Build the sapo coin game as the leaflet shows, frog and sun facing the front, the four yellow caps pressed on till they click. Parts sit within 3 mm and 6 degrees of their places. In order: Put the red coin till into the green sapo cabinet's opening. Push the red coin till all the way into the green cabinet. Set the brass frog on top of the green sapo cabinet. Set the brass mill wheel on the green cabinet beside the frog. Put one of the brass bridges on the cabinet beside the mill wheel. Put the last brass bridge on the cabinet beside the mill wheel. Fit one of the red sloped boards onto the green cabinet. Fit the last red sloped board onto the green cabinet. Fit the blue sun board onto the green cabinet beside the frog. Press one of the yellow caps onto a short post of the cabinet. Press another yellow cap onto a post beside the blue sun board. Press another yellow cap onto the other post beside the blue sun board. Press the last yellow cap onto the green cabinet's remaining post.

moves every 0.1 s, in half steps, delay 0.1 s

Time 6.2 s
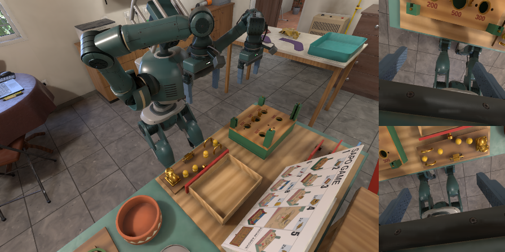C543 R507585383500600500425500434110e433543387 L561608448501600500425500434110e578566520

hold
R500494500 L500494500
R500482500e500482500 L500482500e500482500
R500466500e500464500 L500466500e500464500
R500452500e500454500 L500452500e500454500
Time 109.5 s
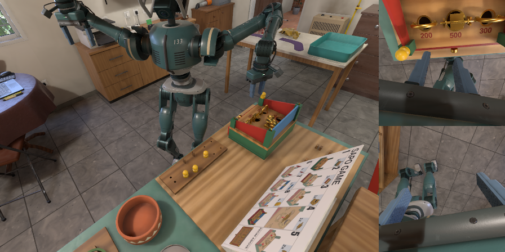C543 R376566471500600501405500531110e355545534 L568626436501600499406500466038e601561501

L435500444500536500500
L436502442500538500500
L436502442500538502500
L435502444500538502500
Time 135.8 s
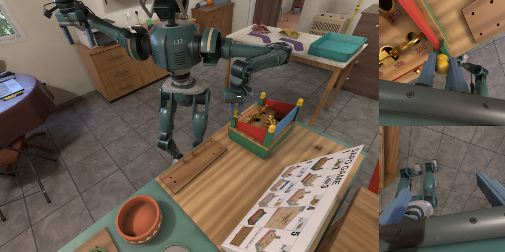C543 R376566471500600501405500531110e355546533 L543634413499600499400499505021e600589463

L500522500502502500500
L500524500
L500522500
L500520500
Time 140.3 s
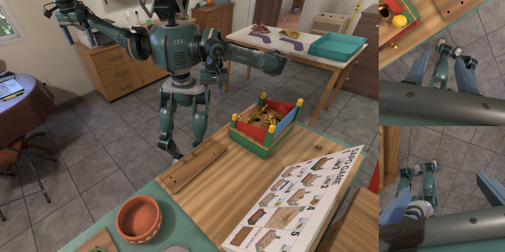C543 R376566471500600501405500531110e355546533 L519615422500600500400500506044e586590442

done
